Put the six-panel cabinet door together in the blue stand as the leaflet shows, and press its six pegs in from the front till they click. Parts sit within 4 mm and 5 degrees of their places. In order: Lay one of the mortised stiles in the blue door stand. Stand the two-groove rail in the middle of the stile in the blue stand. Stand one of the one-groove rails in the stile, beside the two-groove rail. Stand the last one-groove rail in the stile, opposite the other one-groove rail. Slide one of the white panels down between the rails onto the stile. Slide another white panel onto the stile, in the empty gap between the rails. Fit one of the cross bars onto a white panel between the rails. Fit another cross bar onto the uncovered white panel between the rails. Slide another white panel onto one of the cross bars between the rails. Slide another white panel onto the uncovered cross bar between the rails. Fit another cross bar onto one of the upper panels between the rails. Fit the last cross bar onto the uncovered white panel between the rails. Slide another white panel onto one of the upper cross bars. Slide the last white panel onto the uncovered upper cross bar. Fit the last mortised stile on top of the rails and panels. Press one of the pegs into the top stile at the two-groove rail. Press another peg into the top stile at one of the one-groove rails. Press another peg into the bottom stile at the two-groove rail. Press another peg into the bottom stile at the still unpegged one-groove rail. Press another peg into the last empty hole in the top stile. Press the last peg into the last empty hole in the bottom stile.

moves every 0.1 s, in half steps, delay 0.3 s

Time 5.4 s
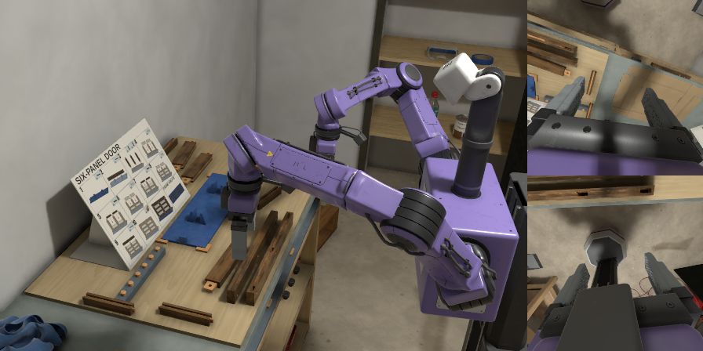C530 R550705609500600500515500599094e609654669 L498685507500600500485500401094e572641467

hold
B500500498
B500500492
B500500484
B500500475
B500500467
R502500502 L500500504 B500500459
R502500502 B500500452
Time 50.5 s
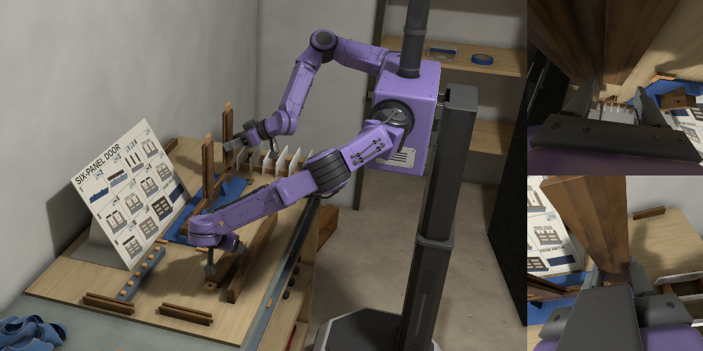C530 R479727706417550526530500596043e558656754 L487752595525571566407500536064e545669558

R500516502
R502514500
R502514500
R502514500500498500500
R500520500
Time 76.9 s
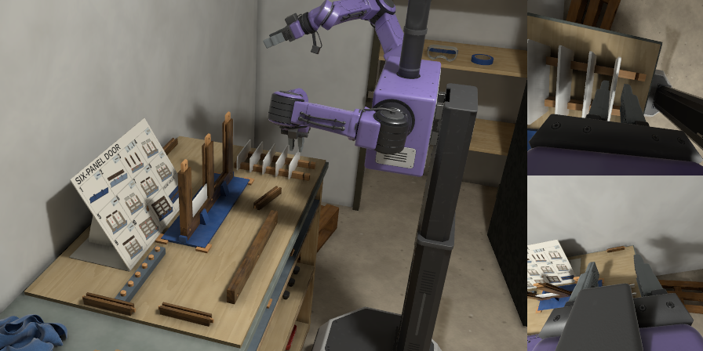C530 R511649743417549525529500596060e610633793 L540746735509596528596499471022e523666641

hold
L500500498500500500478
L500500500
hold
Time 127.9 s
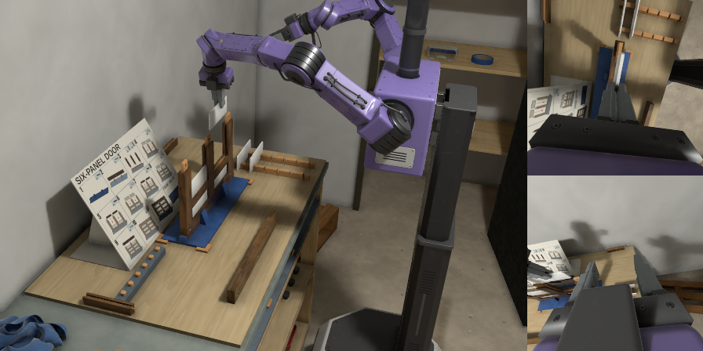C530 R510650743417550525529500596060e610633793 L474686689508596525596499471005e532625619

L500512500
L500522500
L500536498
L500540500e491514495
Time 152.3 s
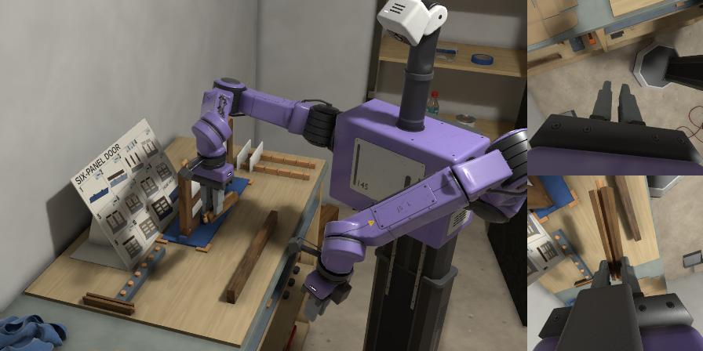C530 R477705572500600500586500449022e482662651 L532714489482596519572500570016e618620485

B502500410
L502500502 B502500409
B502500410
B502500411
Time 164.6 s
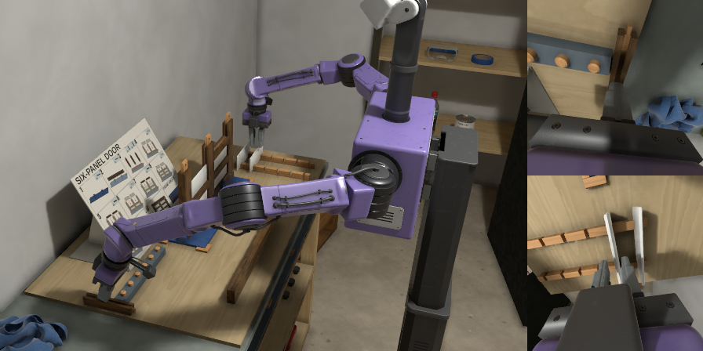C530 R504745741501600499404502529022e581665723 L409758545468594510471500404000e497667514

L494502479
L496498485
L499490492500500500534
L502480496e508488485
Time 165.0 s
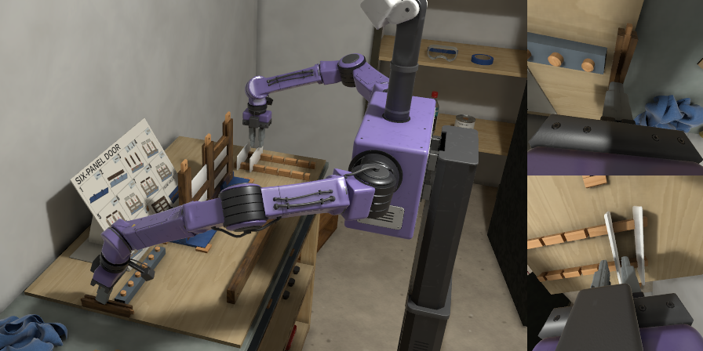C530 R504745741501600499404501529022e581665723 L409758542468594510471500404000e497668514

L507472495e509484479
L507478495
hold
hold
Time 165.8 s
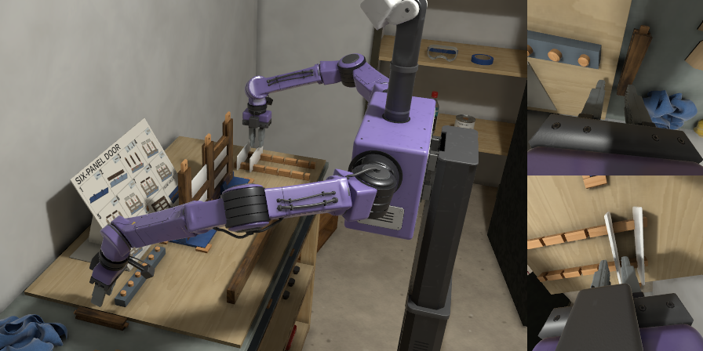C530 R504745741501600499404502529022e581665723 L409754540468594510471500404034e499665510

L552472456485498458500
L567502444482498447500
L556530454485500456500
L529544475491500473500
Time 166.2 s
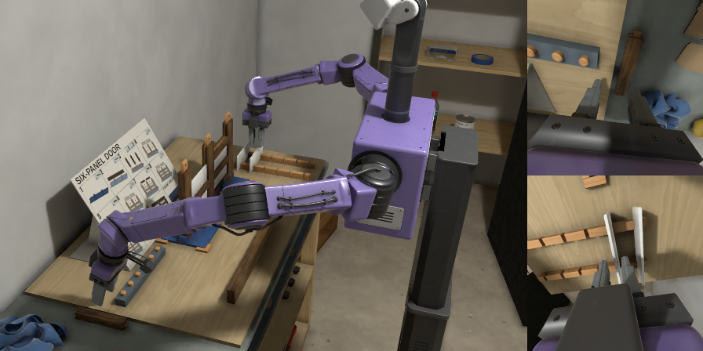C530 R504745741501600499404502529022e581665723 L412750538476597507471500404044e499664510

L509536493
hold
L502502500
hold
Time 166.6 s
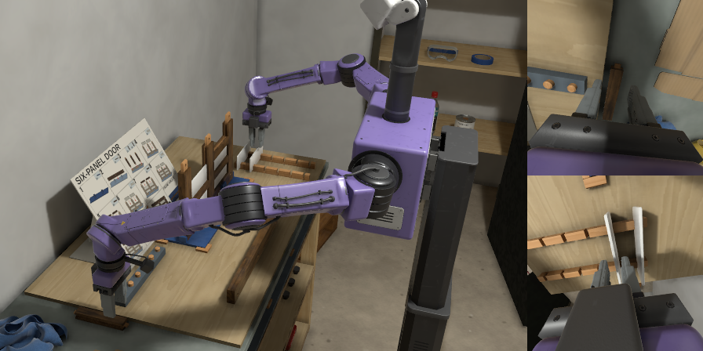C530 R504745741501600499404502529022e581665723 L420755531499600500471499404044e497667514

hold
hold
hold
L500512500
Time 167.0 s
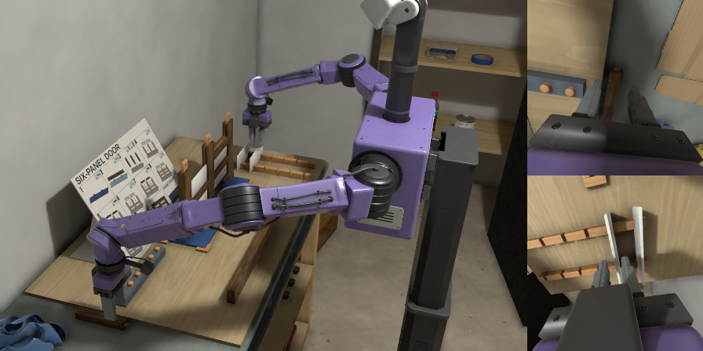C530 R504745741501600499404501529022e581665723 L421756531500600499471499404044e497669516

L500522500502502500500
L500532500
L498532500
L498528500
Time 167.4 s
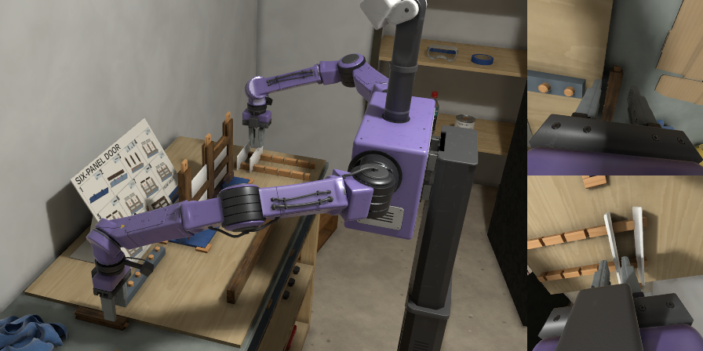C530 R504745741501600499404502529022e581665723 L421757531500600499471499404044e497669516

L500522500
L500516500
L500512500
L500508500
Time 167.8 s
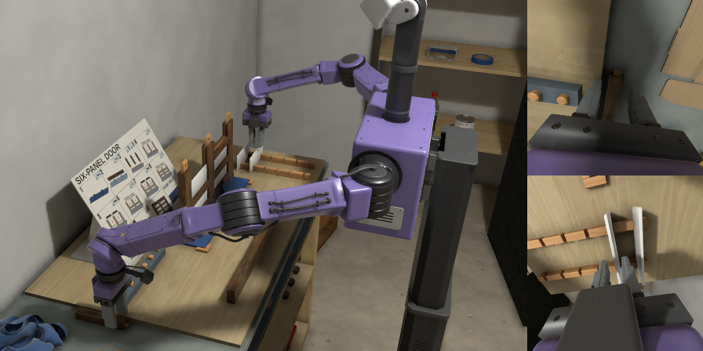C530 R504745741501600499404502529022e581665723 L420762531500600500471500404044e496673518

hold
hold
hold
L500500500500500500460
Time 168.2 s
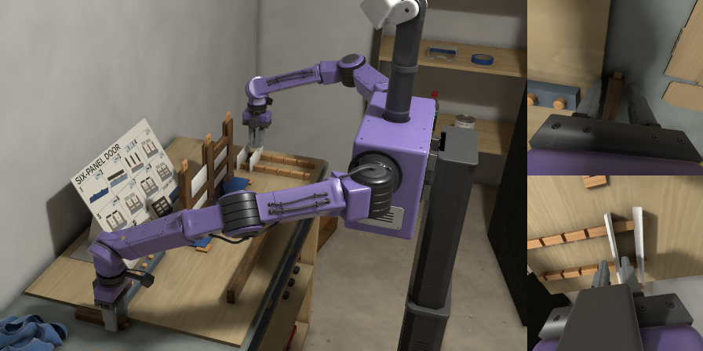C530 R504745741501600499404502529022e581665723 L420765531500600500471500404044e496675519

L500500500500500500460
L500500500500500500470
hold
L500490500
L500470500
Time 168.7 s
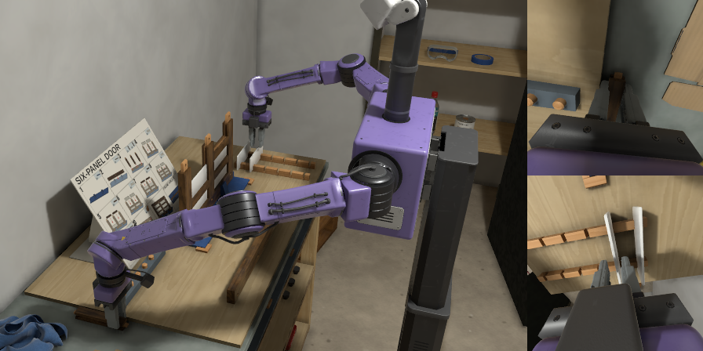C530 R504745741501600499404502529022e581665723 L420765531500600500471500404023e496675519

L500450500
L502438500e505460474
L502438500e505468476
L502444500
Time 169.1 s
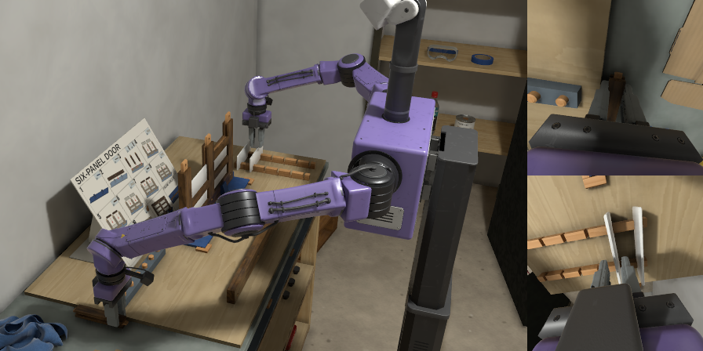C530 R504745741501600499404502529022e581665723 L420762531500600500471500404023e496674519

L500460500
L500480500
hold
hold
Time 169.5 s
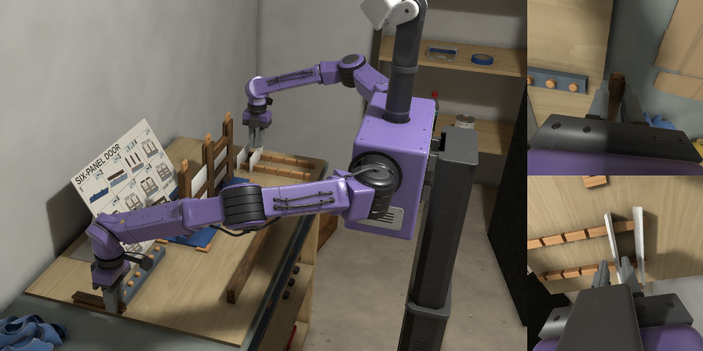C530 R504745741501600499404502529022e581666723 L420751531499600500471500404023e497667514

hold
R511476491500498502500 L514476500
R521452476498494504500 L534454506504500500500
R531434443493486511500 L563440528512504497500
R535432412488476519518 L590444551519508494500
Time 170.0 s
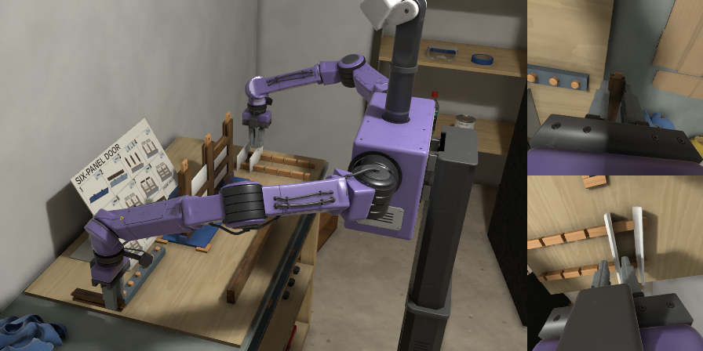C530 R504745741501600499404502529022e581666723 L420750531500600500471500404023e498666514

R528438385483466524500 L606452575526510489500
R518444371483462526500 L606458589528510487500e535480444
R506450366480460528500 L603464599530512484500
R499450363480458528500 L600466603530514484500
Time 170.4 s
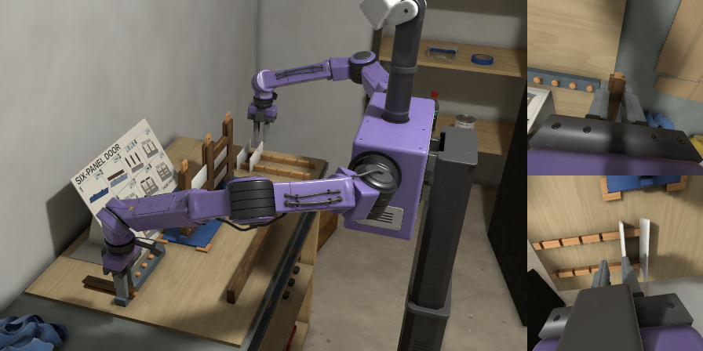C530 R508736732495600496402496522023e592663726 L429741535500600506469505405023e503657504

R497450361478456530500 L600466603530514482500
R497450361478456530500 L602466603528514481500
R495448360478458530500 L603464601527514479500e502500496
R493448360480458530500 L603464601525514477500e500502500
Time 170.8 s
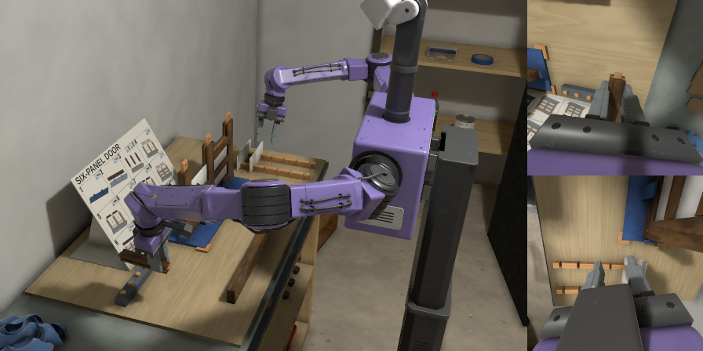C530 R510726709481597482402480499040e604664727 L448734552509597523463524410023e509653495

R491448360480458530500 L603464599523512475500e493502509
R489450360480458530500e478498501 L603464599521512474500e490498515
R487450361480460528500e462494499 L603462599517512474500e485494522
R480452363482462528500 L603462599515512474500e480496532
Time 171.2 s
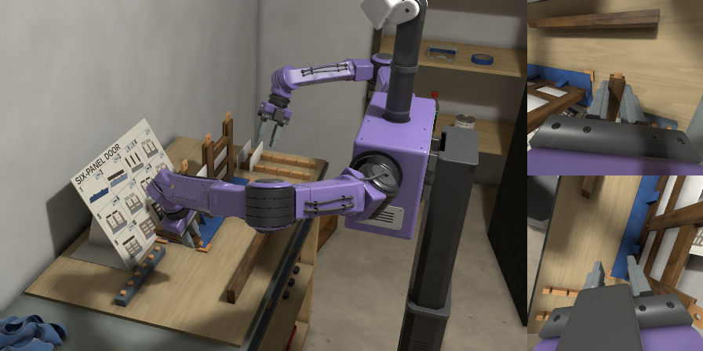C530 R510717684471589464411461477040e606664727 L466728571522590537460543419023e510652494

R470456365483466526500 L599462601513512473500e474494545
R455464370483468524500 L590462604511512473500e469494559
R438486384486474518500 L571464609507510477500e465494574
R427508403490480515500 L551466611505508478500
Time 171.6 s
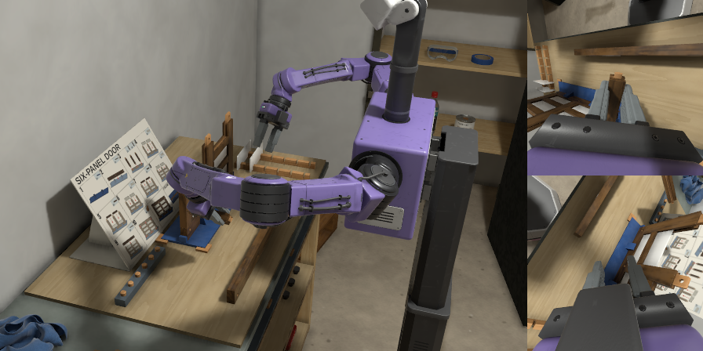C530 R507708659467578447427444462040e600663726 L485721589539581544462557427023e508651498

R436526428493490509500 L520474597
R456528450495496505500 L495482574503502492500
R479522473 L489490541
R494510487
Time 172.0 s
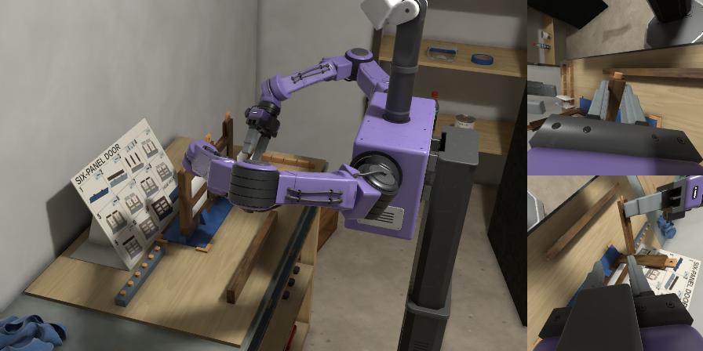C530 R498704637469570436442433455040e582660723 L498715608553572544466566433023e502650510

hold
L500498500
hold
R498502500
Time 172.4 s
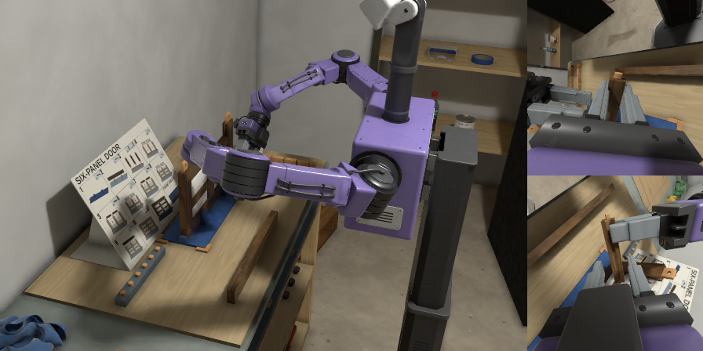C530 R492708631468568434444430455040e574661720 L497712617556570544468568434023e499650519

R495510493
R492518483
R491524477
R491524477
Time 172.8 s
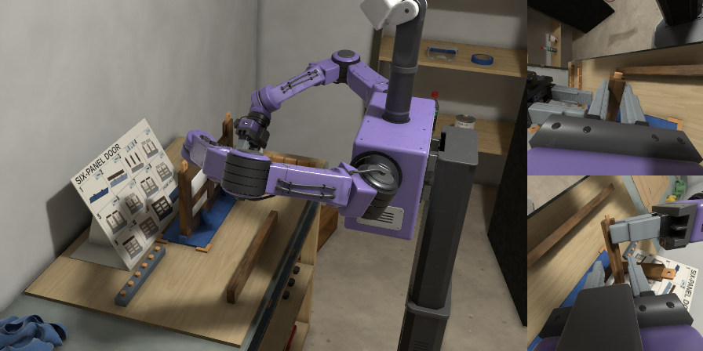C530 R492708631468568434444430455040e574661720 L497712617556570545468568434023e499650519

R490520481
R492516483 L500500500
R494514487
R495512487
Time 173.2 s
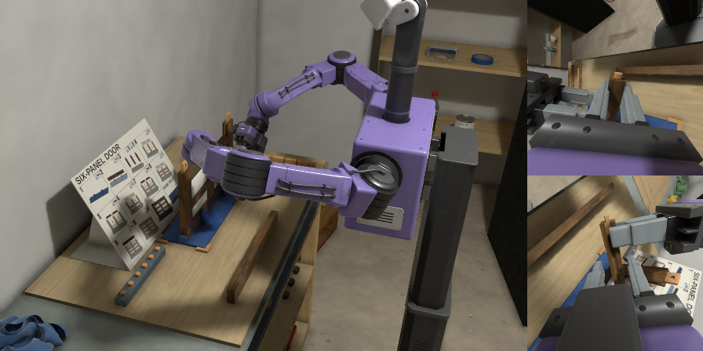C530 R491712627468568434444430455040e570662719 L497712617556570545468568434023e499650519

hold
hold
R500500500
R500500500500502500460
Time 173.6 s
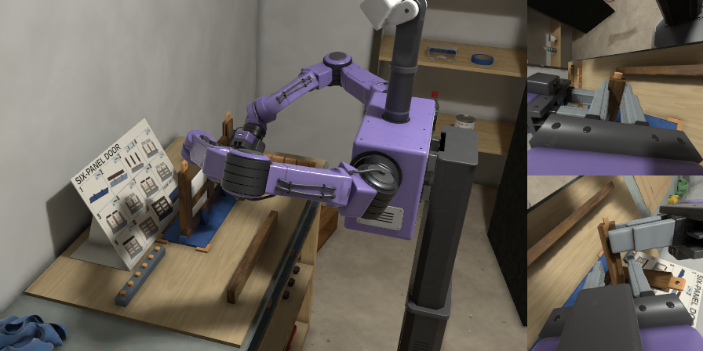C530 R489715625468568434444430455040e567662717 L497712617556570545468568434023e499650519

hold
hold
hold
hold
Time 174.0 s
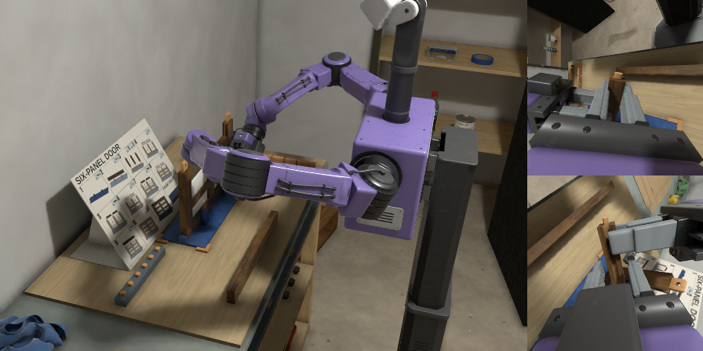C530 R489715624468568434444430456039e566662717 L497712617556570545468568434023e499650519

hold
L500500500500500500517
hold
hold
hold
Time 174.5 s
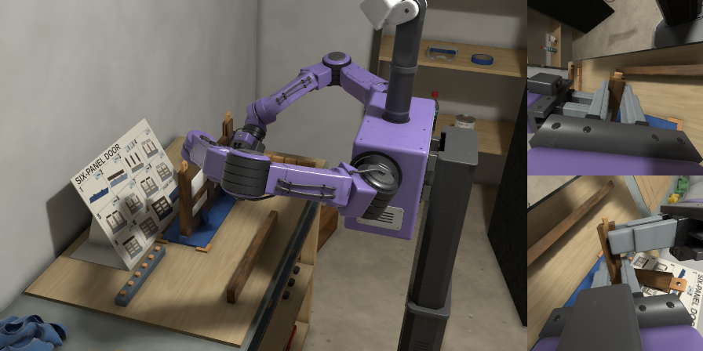C530 R489715624468568434444430456021e566662717 L497712617556570545468568434023e499650519

L495492495
L485480488
L472466479
L465458474
L465456472
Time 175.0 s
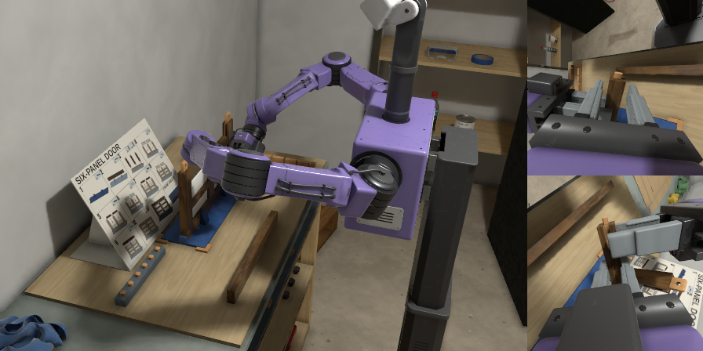C530 R489715624468568434443430456021e566662717 L497712617556570545468568434040e499650519

L469462476
L480474483
L489486493
hold
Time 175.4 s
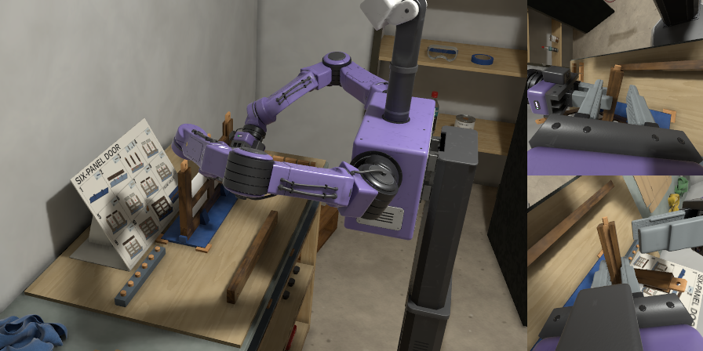C530 R489715624468568434443430456021e566662717 L492705613556570545468568434040e500648516

hold
hold
hold
hold
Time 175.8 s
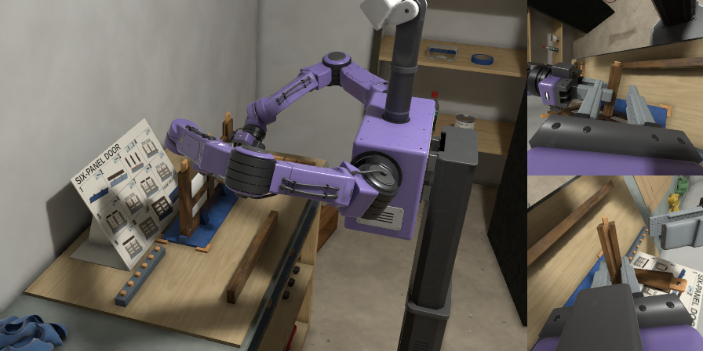C530 R489715624468568434443430456021e566662717 L489702611556570545468568434040e501647516

L502500498
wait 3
L495500477
R500496500 L486500452e509510463
R498476502501504494500e498490498 L474500418e517514442
R491450505506510487500e493470491 L468500395
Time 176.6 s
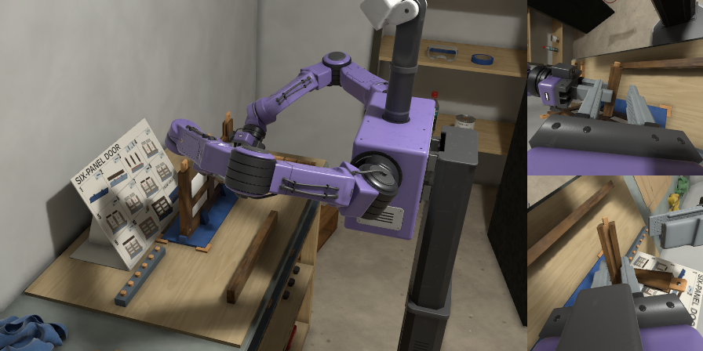C530 R489715624468568434443430456021e566662717 L489702610556570545468568434040e501647515

R476426513514524469500 L464500381
R465412522520538452500 L463500377
R454410529527552443500 L462500381
R448418532531558443500 L463500387
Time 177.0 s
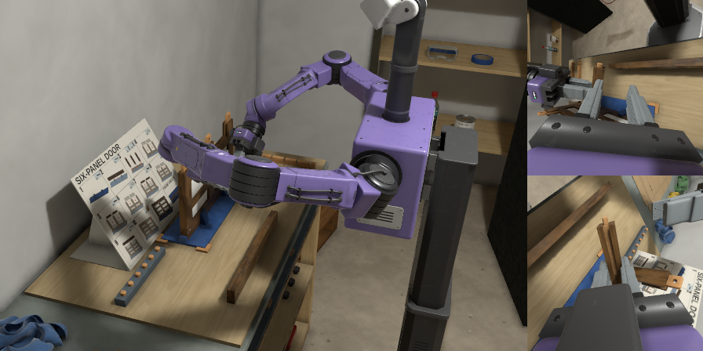C530 R488712625468570436440433457021e566660716 L485702598555570545468568434040e503649507

R441426535535562448500 L471500408
R437434539536566452500 L480500431
R428442544538568456500 L488500462
R422454547539568462500e428474362
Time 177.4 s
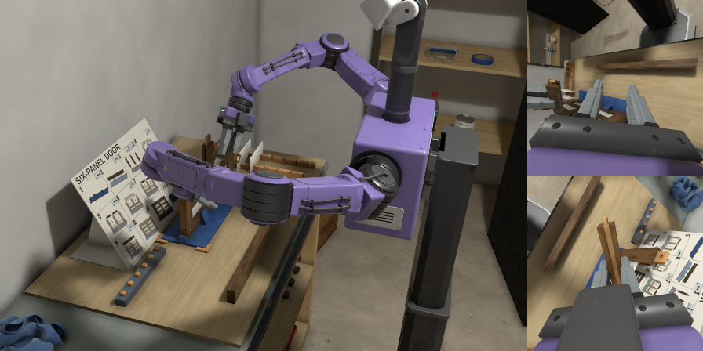C530 R481696629478586455413462470021e559642706 L479702577555570545468568434040e509650496

R424492545538562470500 Le498506500
R437532537535554478500
R461558523524534487500
R482554512513518494500
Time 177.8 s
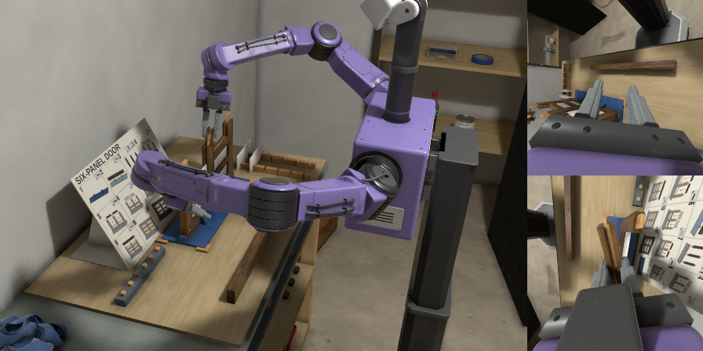C530 R469685637492598482400492505021e548630683 L476702567555570545468568434040e512651492

R497534506
hold
hold
hold
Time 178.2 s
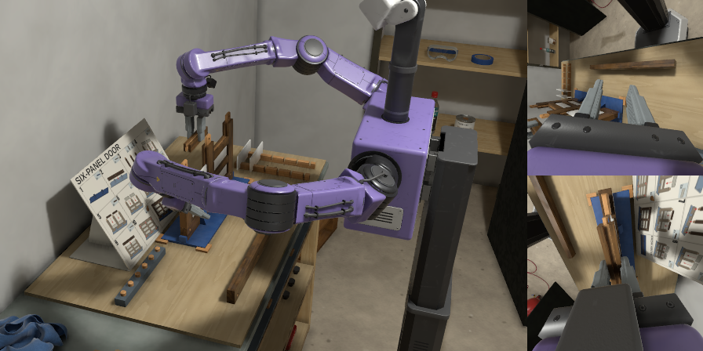C530 R460692641500600500404500529021e539636669 L476702567556570545468568434040e511652492

hold
hold
hold
R500514500496500502500
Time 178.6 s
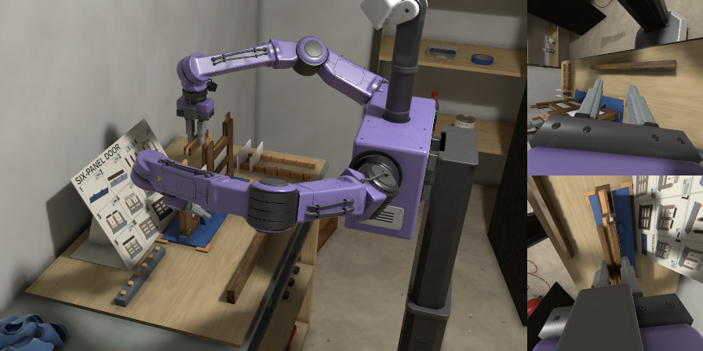C530 R460694642500600500404500529021e539637669 L476702568556570545468568434040e511652492

R500526498492500503500
R498534498489500505500
R498530498489500505500
R500526500
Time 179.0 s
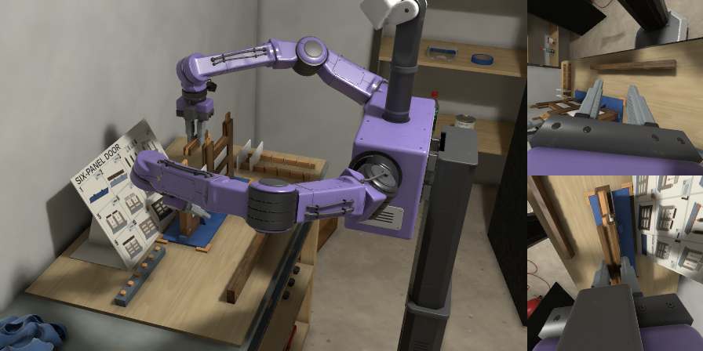C530 R460695642500600500404500529021e539637669 L476702567556570545468568434040e511652492

R502522500
R502514504
R501508506
R501510506
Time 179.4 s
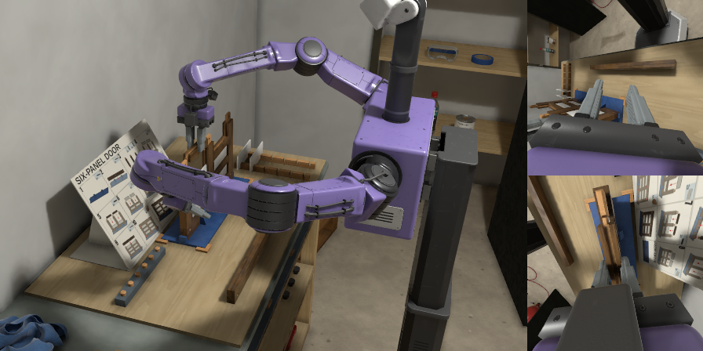C530 R460701641498600493404500529021e540638673 L476702568556570545468568434040e511652492

R502516502504500498500
R500526500510500497500
R500536496515500496500
R500550498
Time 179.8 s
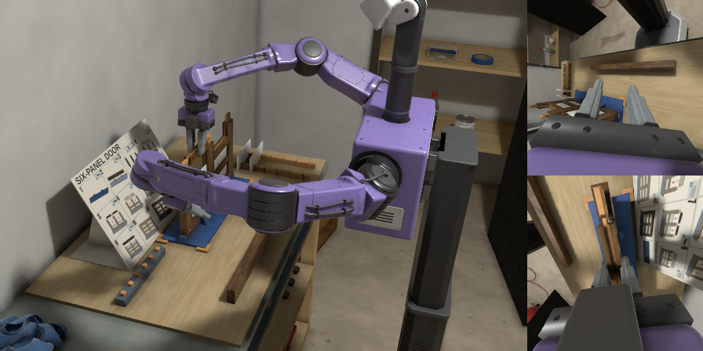C530 R460703642498600493404500529021e540639674 L476702567556570545468568434040e511652492

R500558496506500499500
R500554500
R500546502
R500534500
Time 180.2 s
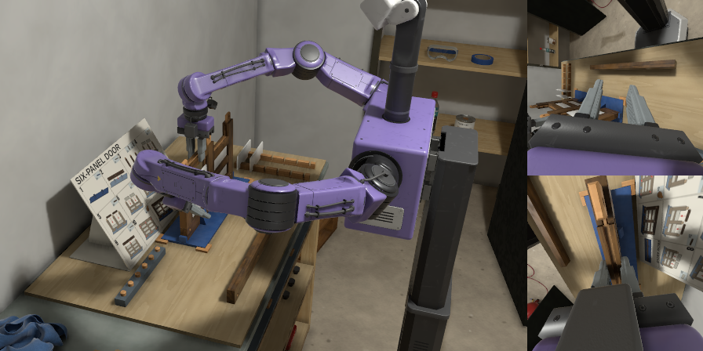C530 R460709642500600500404500529021e538641671 L476702567556570545468568434040e511652492

R500526500e495516505
hold
R502506500
hold
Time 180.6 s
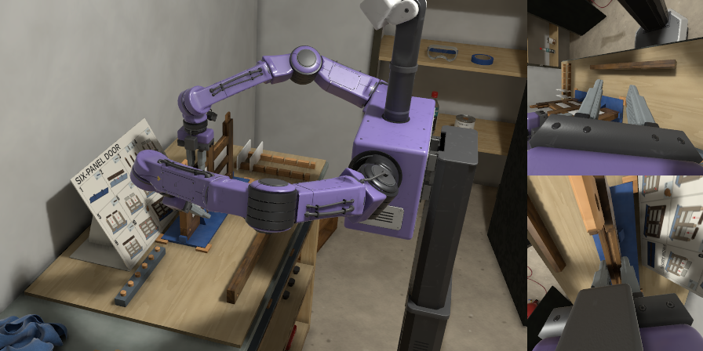C530 R460718642500600501404500530021e536644670 L476702568556570545468568434040e511652492

hold
R500500500
R500500500500500500513
hold
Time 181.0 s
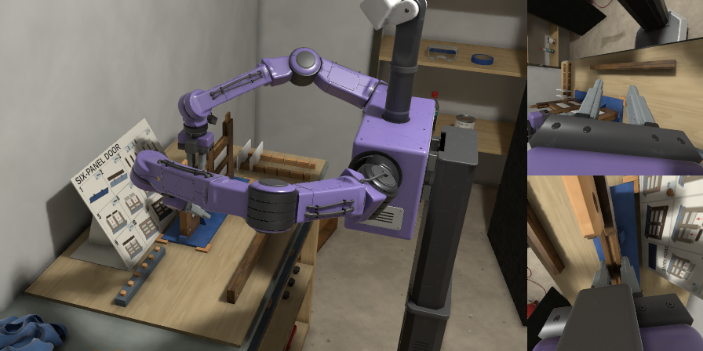C530 R460720642500600501404499530021e536645671 L476702567556570545468568434040e511652492

hold
hold
R500500500
hold
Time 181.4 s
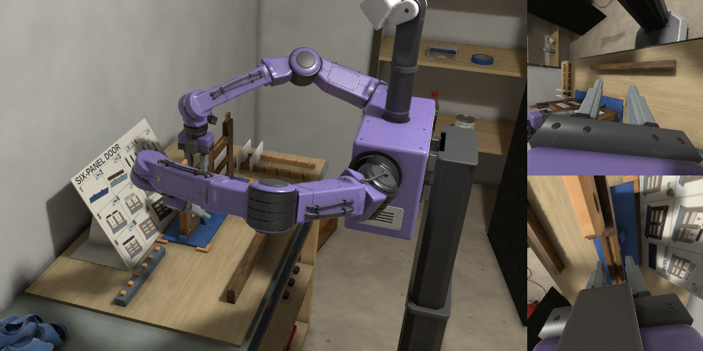C530 R460720642500600501404499530034e536645671 L476702567556570545468568434040e511652492

R500496500
R500474500
R506448501
R534428502
R570428504498500500500
R600440524496500500500e571426579
R613458550494500499488
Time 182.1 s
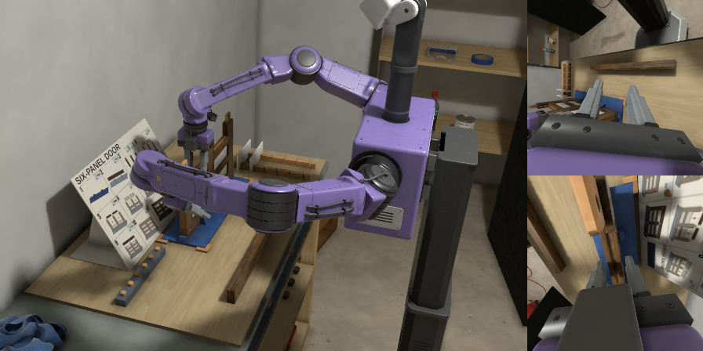C530 R460716642499600501404499530034e537643671 L476702567556570545468568434040e511652492

R614478576494500497500
R608494592494500497500
R598506603492500497500e598498603
R589514610492500499500e601516601
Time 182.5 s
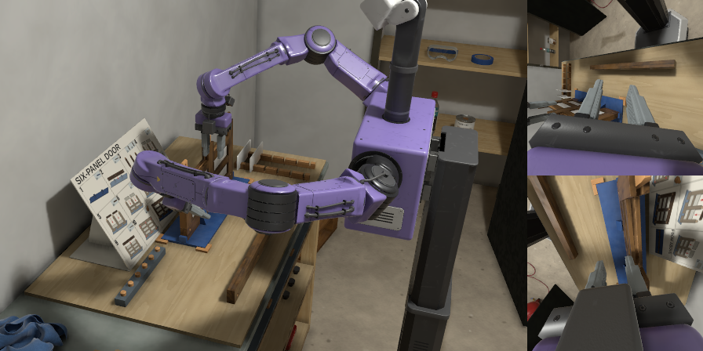C530 R475705645499600499404499530034e548631683 L476702567556570545468568434040e511652492

R583520615492500499500e599530595
R576524620492500499500e601540585
R572530622492500499500e598550574
R566534623492500499500e597562566
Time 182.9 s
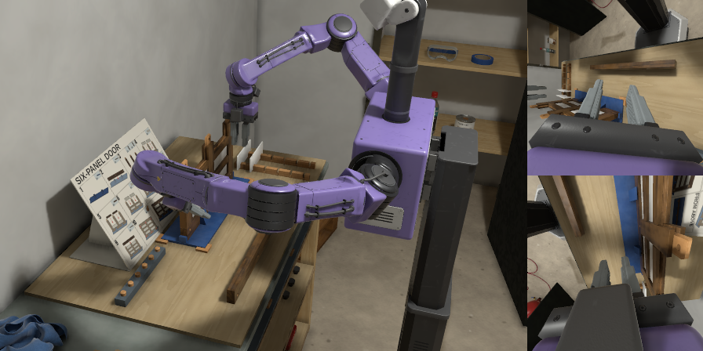C530 R493705663498600494404500530022e566628702 L476702567556570545468568434040e511652492

R559540624492500499500
R555542626492500501500
R547548627492500501500
R539552626492500501500
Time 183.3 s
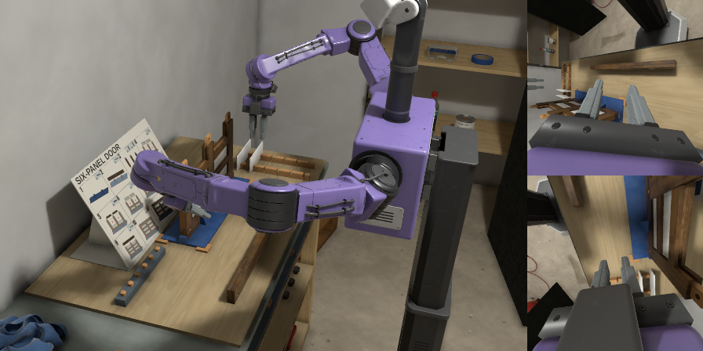C530 R506709684498599489404501529022e584637717 L476702568556570545468568434040e511652492

R527558626492500501500
R513564624492500503500
R491572620492500503500
R472580611494500503500
